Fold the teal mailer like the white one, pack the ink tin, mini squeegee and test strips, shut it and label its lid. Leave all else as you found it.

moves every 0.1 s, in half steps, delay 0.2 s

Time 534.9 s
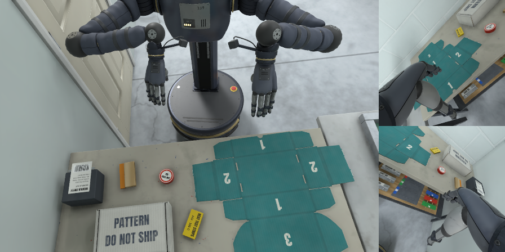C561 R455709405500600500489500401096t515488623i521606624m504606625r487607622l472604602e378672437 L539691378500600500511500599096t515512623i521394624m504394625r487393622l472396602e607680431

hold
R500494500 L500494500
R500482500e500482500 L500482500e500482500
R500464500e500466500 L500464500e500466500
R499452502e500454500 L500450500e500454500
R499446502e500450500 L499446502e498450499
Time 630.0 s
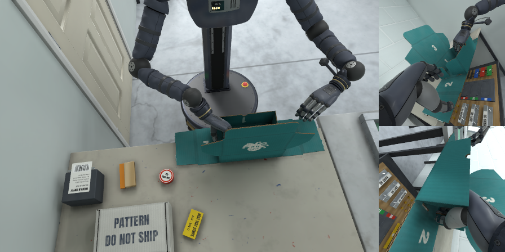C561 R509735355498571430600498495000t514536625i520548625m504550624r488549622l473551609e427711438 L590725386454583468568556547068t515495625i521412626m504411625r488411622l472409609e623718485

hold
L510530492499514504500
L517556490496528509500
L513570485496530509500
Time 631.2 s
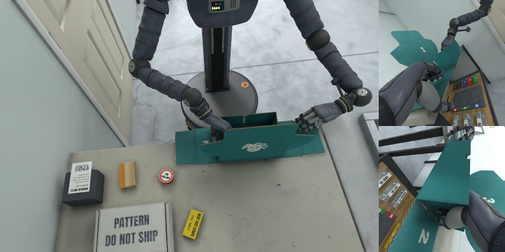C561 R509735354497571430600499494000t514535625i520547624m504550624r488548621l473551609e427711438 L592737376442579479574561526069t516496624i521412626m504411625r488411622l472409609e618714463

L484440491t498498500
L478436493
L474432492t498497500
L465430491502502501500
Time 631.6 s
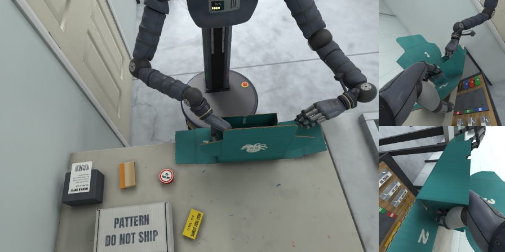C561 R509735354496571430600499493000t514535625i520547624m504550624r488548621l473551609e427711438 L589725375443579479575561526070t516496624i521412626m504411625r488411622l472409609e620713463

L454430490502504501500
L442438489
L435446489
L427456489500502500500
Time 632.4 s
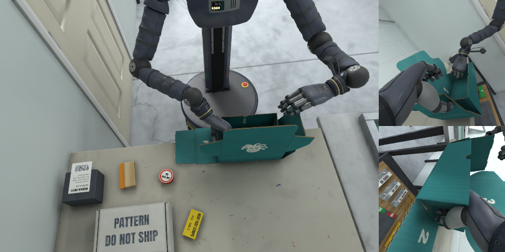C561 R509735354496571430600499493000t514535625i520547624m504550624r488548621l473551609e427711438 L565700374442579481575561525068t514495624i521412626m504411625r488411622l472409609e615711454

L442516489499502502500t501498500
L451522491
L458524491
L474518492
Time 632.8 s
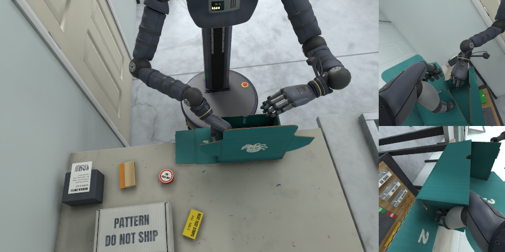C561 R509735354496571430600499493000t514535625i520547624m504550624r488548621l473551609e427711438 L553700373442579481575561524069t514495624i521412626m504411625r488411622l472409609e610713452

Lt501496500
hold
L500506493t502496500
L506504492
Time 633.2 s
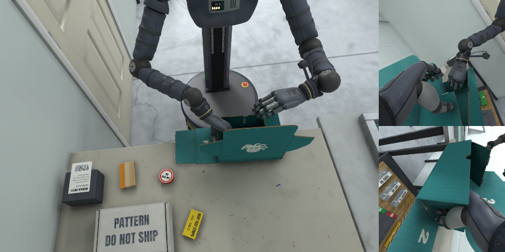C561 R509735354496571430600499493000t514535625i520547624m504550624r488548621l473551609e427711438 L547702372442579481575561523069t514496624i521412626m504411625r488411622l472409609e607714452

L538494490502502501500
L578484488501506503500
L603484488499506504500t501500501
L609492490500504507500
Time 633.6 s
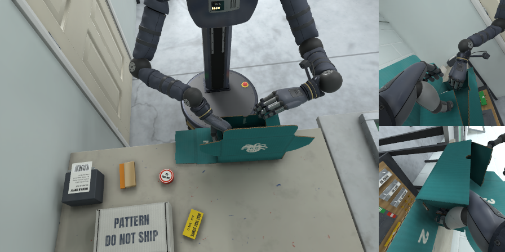C561 R509735354496571430600499493000t514535625i520548624m504550624r488548621l473551609e427711438 L553701372441579482576562522066t516492624i521412626m504411625r488411622l472409609e611712451

L609502490500500507500t500501501
L611510491499498509500t499501500
L611520491499498509500t499502500
L609530490499498509500
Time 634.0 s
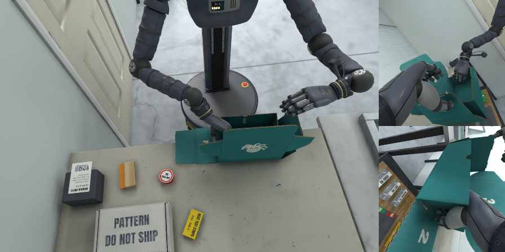C561 R509735354496571430600499493000t514535625i520548624m504550624r488548621l473551609e427711438 L572699371437576483573565520066t516493625i521412626m504411625r488411622l472409609e616708452

L600546488497498508500
L591562487499498509500
L569576484499500509500
L542586481498500506500
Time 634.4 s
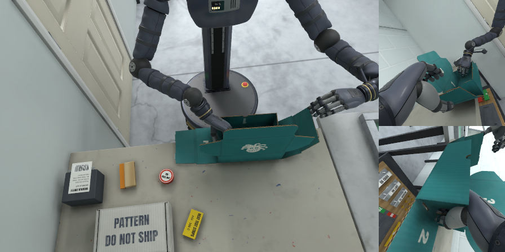C561 R509735354496571430600499493000t514535625i520548624m504550624r488548621l473551609e427711438 L598706370432570480568571520068t515495625i521412626m504411625r488411622l472409609e622703452

L505584479499502504500
L476570479499506504500
L446536480501508503500
L426504481501510503500
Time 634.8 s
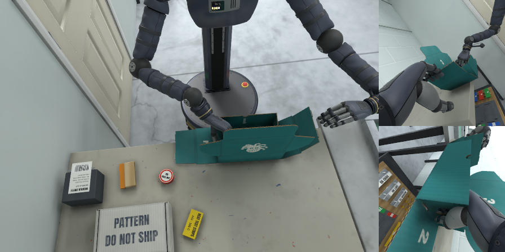C561 R509735354496571430600499493000t514535625i520547624m504550624r488548621l473551609e427711438 L604721368428566479563575518068t515495625i521412626m504411625r488411622l472409609e618699444

L419488484502514501500
L425484482502514501500
L429484483500514500500e477502484
L430486486500514500500e478502483
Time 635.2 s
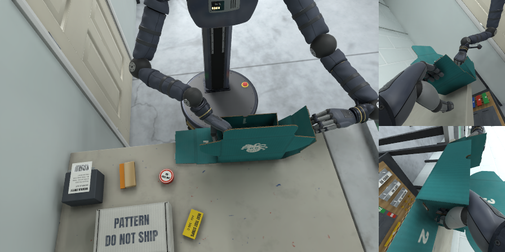C561 R509735354496571430600499493000t514535625i520547624m504550624r488548621l473551609e427711438 L589722365425564486563577512068t515495625i521412626m504411625r488411622l472409609e612702441

L436490488500512500500
L437494489502510501500
L442496492i500499500
L444498493
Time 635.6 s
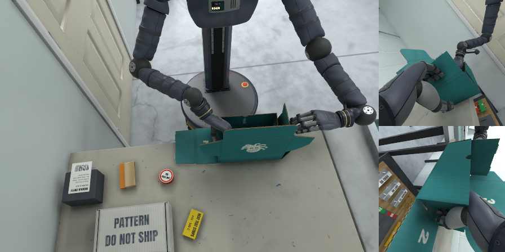C561 R509735354496571430600499493000t514535625i520547624m504550624r488548621l473551609e427711438 L574718364424564492564577506068t515495625i521413626m504411625r488411622l472409609e606703438

L444502493500502500500i500498500
L447502493
L466504493
L487506494
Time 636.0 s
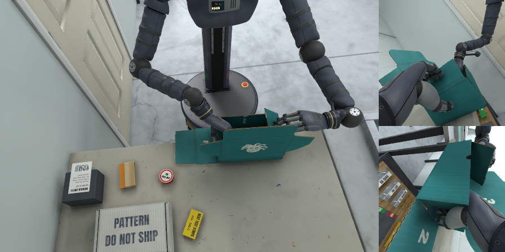C561 R509735354496571430600499493000t514535625i520547624m504550624r488548621l473551609e427711438 L563717363423564494564577504068t515495625i521411626m504412625r488411622l472409609e602706439

hold
Lt500498500m500499500
Rt504529488i500490495m500498498r500498499l500499499 L497510493502500497500
Rt506540479i499484491m500494496r501496498l500498499 L500512493503500485500t500497499
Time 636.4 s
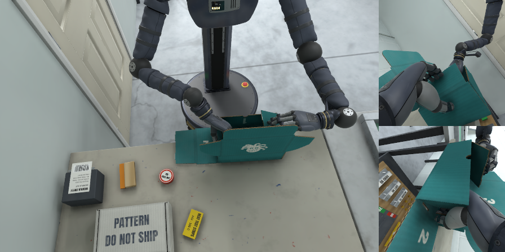C561 R509735354496571430600499493000t514535625i520547624m504550624r488548621l473551609e427711438 L560716363424564494564577504070t515497625i521411626m504412625r488411622l472409609e601707439

Rt506542477i498482491 L505516493503500471500t500497499
Ri497483491 L503516492503500463500
Rt506542477 L497516493504500462500t500500501i500501499
Ri498482490 L495516494503500461500
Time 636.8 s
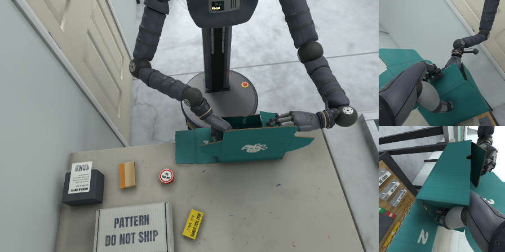C561 R509735354496571430600499493000t515536625i520548624m504549622r488548621l473549608e427711438 L561718363433574495574567505069t515494624i521410626m504409625r488411622l472409609e603705439

L495516494503500461500t500501500i500501500m500503500
L496522492504500462500
L496528492504500462500m500504500
L497530493503500463500
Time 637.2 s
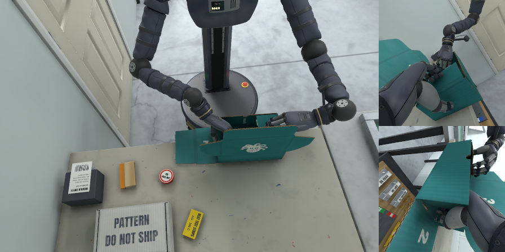C561 R509735354496571430600499493000t515536625i521548624m503549622r488548621l473549608e427711438 L560721363457590497590543506069t515494624i521411625m504410625r488411622l472409609e605703438

L496530495502500462500
L496530495503500461500
L497530493503500463500e502484487
L499528494504500473500
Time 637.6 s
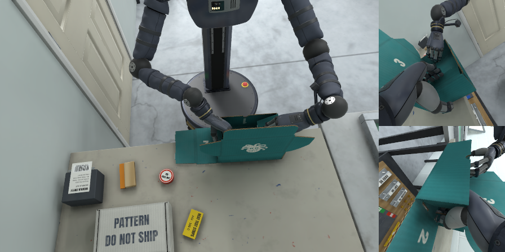C561 R509735354496571430600499493000t515536625i521548624m503549622r488548621l473549608e427711438 L561727363483599498598517507068t515495624i521411625m504412625r488411622l472409609e605700436

L503524495503500485500m499501501
L505514496502500494500
L506506495
L506502495m500501500
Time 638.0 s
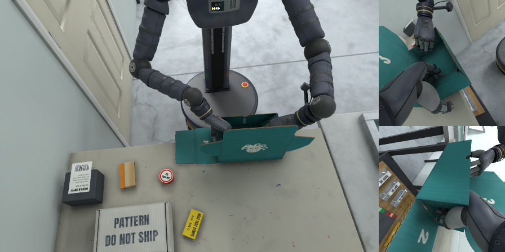C561 R509735354496571430600499493000t515536625i521548624m503549622r488548621l473549608e427711437 L561731363499600500600501507068t515495624i521411625m504412625r488411622l472409609e605699434

L506500495
L506498495
L506498495
L506498495m501503499
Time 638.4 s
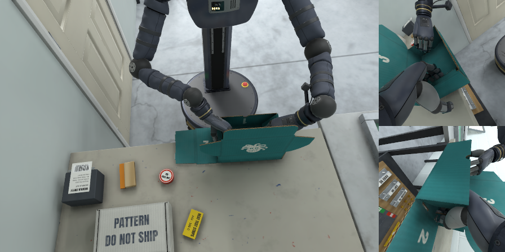C561 R509735354496571430600499493000t515536625i521548624m503549622r488548621l473549608e427711438 L562730363500600500600500507069t515495624i521411625m503410626r488411622l472409609e606698434

L506498495
Li500502500
L502500494m500503500
L502498494
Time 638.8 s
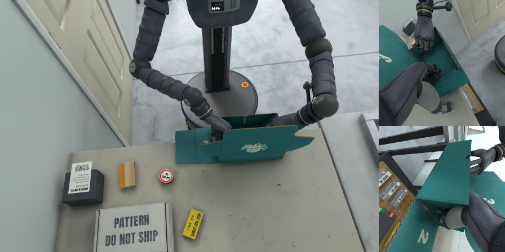C561 R509735354496571430600499493000t515536625i521548624m503549622r488548621l473549608e427711438 L563729363500600500600500507069t515495624i521411625m504411625r488411622l472409609e607698434

L502498494m500503500
Lm500503500
hold
R497546498502502504500 L502506487500502500500
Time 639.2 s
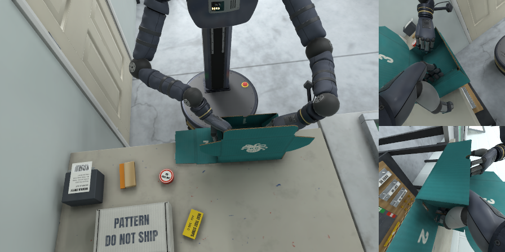C561 R509735354496571430600499493000t515536625i521548624m503549622r488548621l473549608e427711438 L563728363500600500600500507069t515495624i521411625m504411625r488411622l472409609e607697434

R497546493502506504500 L503510478500504500500
R497546491502506504500 L504512473500506500500
R498546489502506504500 L504514473503506499500
R496546488 L505516479503504499500
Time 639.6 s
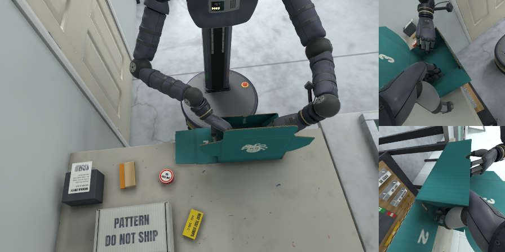C561 R509735354495571430600498491000t515536625i521547624m503549622r488548621l473549608e428712438 L564728361500600500600500505068t515495624i521411625m504412625r488411622l472409609e605696432

L502518487
L501516491
L503512492500500500500
Lm500501500
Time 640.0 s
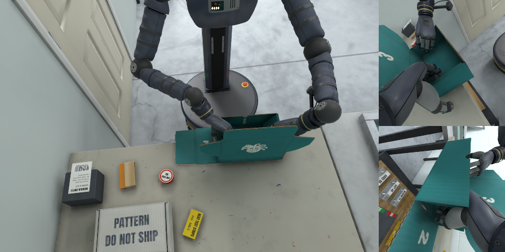C561 R509735354495571430600498490000t515536625i521547624m503549622r488548621l473549608e428712438 L564730359500600500600500502068t515495624i521412625m504413625r488411622l472409609e603694430

hold
hold
Lm499500500
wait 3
L501508491m501500500
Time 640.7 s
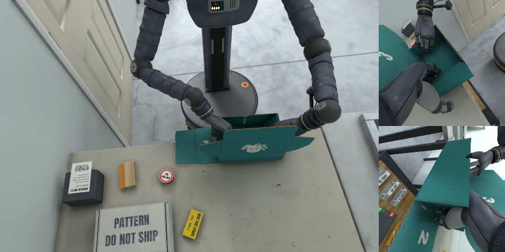C561 R509735354495571430600498491000t515536625i521547624m504549622r488548621l473549608e428712438 L564730359500600500600500502068t515495624i521412625m504411625r488411622l472409609e603695430

hold
hold
hold
Lm500500501
hold
hold
hold
hold
hold
Lm500501499
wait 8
Li500500501
hold
Lm499501500
hold
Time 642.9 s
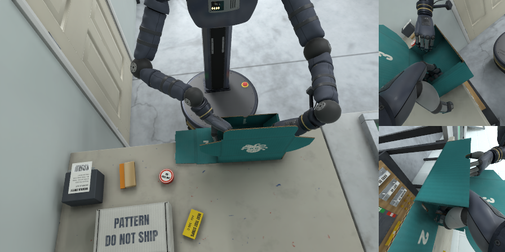C561 R509735354495571430600498491000t515536625i521547624m504549622r488548621l473549608e428712438 L564730359500600500600500502069t515495624i521410626m504411625r488411622l472409609e603695430

Li499502500
Lm500502501
hold
Li500502499
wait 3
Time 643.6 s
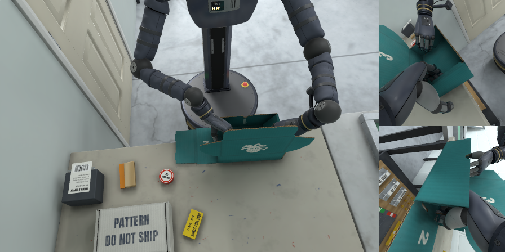C561 R509735354495571430600498490000t515536625i521547624m504549622r488548621l473549608e428712438 L564730359500600500600500502068t515495624i520412625m504412626r488411622l472409609e603695430

Li501501500m501501499
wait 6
Lm500501500
hold
Li500501501m500500501
hold
Lm499500500
hold
hold
Lm500501500
hold
hold
hold
L498508496i499502500
L493510500501498498500
L493510500501496498500i500502499m501501500
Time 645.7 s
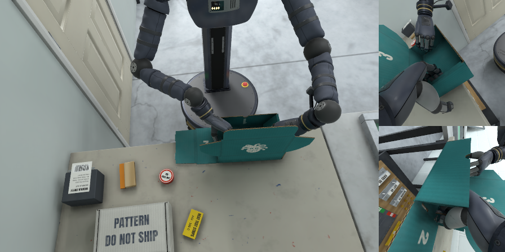C561 R509735354495571430600498491000t515536625i521547624m504549622r488548621l473549608e428712438 L564730359500600500600500502069t515495624i521411626m504411625r488411622l472409609e603695430

L494510501502496501500i500501499
L496508499
L496508499502498501500
L494508498i501500500m499500500
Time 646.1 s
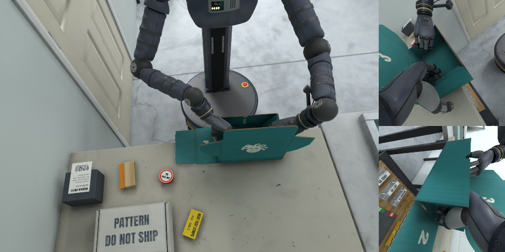C561 R509735354495571430600498491000t515536625i521547624m504549622r488548621l473549608e428712438 L562730361500600499600500504068t515495624i520412625m504412625r488411622l472409609e604697432

L494510501501498498500
L496510499501498498500
L496510499i500500501
L501508496502498501500
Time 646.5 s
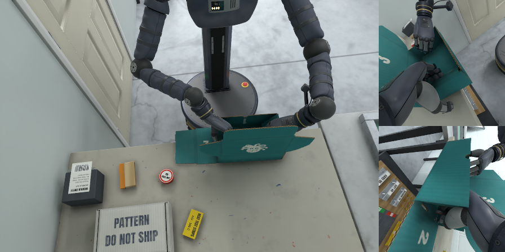C561 R509735354495571430600498491000t515536625i521547624m504549622r488548621l473549608e428712438 L561731363500600499600500506068t515495624i521412625m504411625r488411622l472409609e605698434

L505508493m501500500
L507506493
L507502493
L507500493
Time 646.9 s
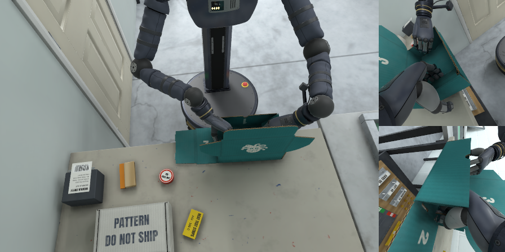C561 R509735354495571430600498490000t515536625i521547624m504549622r488548621l473549608e428712438 L561731363500600500600500507069t515495624i521411626m504411625r488411622l472409609e605699434

L508498491
L508498491m500501500
L506498492m500502500
L506500492i500501499
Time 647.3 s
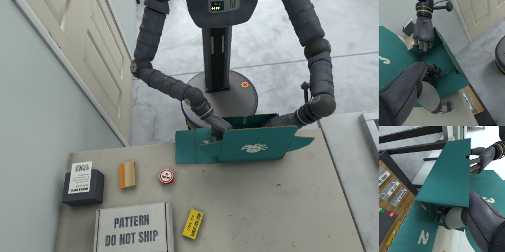C561 R509735354495571430600498490000t515536625i521547624m504549622r488548621l473549608e428712438 L562729364500600500600500507069t515495624i521411626m504411625r488411622l472409609e606698434

L507500493
L506502492
L504504491
hold
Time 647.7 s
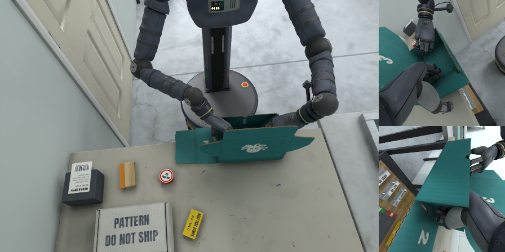C561 R509735354495571430600498490000t515536625i521547624m504549622r488548621l473549608e428712438 L563728364500600500600500507069t515495624i521411625m504411625r488411622l472409609e607698434

Lm499502499
L503512492i500501501
L500518493
hold
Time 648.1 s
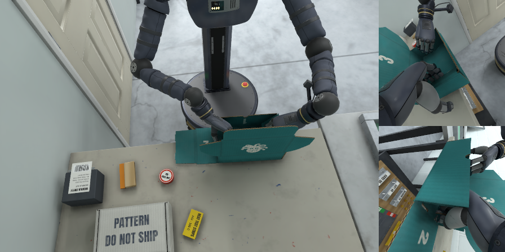C561 R509735354495571430600498490000t515536625i521547624m504549622r488548621l473549608e428712438 L563728364500600500600500507068t515495624i521411625m504411625r488411622l472409609e607698434

L501512491
L503510492m500501501
hold
hold
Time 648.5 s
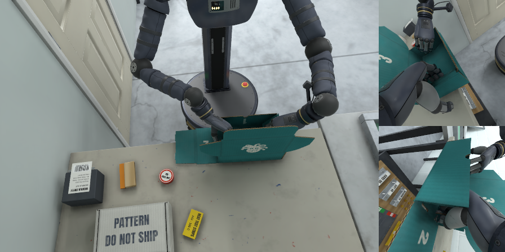C561 R509735354495571430600498490000t515536625i521547624m504549622r488548621l473549608e428712438 L563729364500600500600500507068t515495624i521412626m503412624r488411622l472409609e606698434

Li499500500m501500501
hold
hold
hold
Lm500501500
Li501500500
hold
Lm500501499
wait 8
Li500501499m500502500
hold
hold
hold
hold
